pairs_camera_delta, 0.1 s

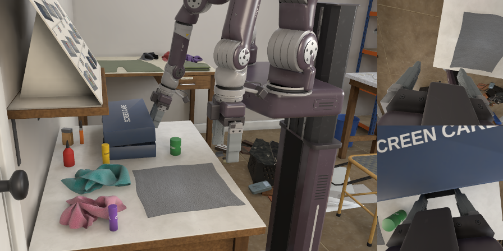R -141 -18 1477, -39 89 24, -23 -35 91, 70. L 87 54 880, -4 94 34, -24 -34 91, 94. Base. Camera 574, 3 -94 -35

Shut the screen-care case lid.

R: position x=+0 y=+0 z=+0 rotation rx=+0.0 ry=-0.1 rz=+0.0 grip=+16 | L: position x=+0 y=+0 z=+0 | base forward=+0 left=+0 turn_left=+0.0
